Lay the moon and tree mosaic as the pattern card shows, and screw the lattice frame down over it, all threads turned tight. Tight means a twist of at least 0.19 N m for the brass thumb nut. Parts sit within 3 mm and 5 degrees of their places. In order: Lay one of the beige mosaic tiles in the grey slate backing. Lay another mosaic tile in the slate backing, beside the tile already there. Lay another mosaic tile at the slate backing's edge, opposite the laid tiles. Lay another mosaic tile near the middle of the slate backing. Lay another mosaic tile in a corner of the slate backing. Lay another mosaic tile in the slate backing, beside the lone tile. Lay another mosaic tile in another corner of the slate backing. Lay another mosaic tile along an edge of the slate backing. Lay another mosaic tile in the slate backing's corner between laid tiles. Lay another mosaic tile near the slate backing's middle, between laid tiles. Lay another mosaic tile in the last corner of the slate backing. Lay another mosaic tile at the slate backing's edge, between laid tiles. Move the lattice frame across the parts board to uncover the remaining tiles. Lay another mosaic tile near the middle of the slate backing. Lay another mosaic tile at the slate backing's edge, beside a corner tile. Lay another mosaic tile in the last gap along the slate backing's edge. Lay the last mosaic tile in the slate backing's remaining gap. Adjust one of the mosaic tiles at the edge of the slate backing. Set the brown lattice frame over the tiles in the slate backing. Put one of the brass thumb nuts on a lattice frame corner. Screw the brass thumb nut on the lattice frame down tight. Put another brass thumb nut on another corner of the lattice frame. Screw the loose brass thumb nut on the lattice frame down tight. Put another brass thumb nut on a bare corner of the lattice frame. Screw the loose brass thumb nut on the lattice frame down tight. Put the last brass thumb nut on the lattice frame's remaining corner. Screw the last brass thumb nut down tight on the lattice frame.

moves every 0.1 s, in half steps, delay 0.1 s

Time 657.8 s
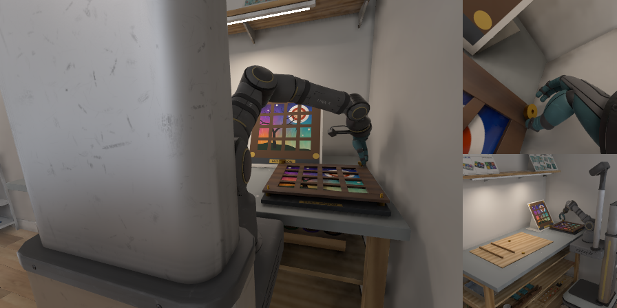C512 R610552442517598490555499584046t511507605i517565605m503565605e516488405

R492500523t505502500
R502500523t501505500
R509498521t499506500
R516500517t498506500
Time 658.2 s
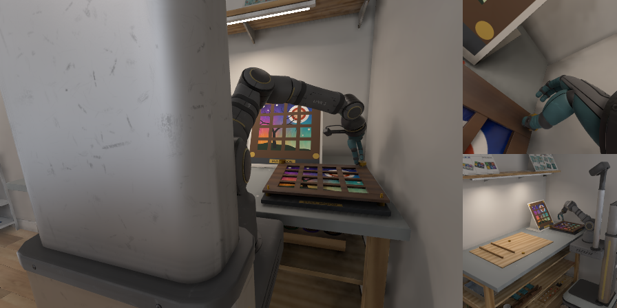C512 R610551446517598489555500583043t515509605i517565605m503565605e516490406

R522500510t497506500
R526500503
R527500493t495507499
R525500484t493505499
